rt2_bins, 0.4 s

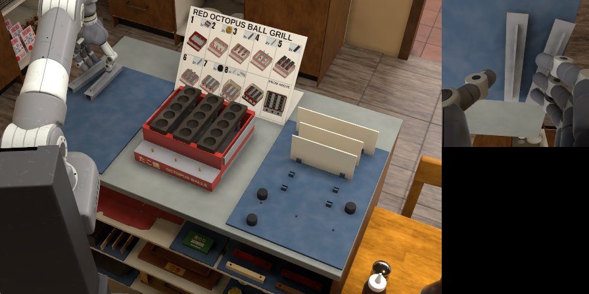R 792 -14 943, -1 -2 -100, 48 88 -2, 54, tips 0 -40 175, 30 37 178, 0 36 178, -30 36 178. Base. Camera -800 -364 2146, 70 -3 -72, -5 -100 -1

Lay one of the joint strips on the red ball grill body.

0 133 123 123 128 128 124 223 128 136 128 128 119 128 128 121 128 128 121 128 128 128 128
